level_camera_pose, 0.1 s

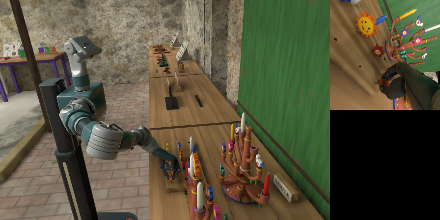R -18 696 852, 8 88 -46, 100 -6 6, 6, tips 15 37 124, 23 58 125, 6 58 125, -10 40 59, -21 39 54. Base. Camera 759, -2 40 92, 100 6 0
R496674463508588454600494506006t500500500i500500500m500500500r500500500l500500500 B500500500

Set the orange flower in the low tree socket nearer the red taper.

R496671463508588454600494506000t502515496i499493498m500492496r500501498l500500499
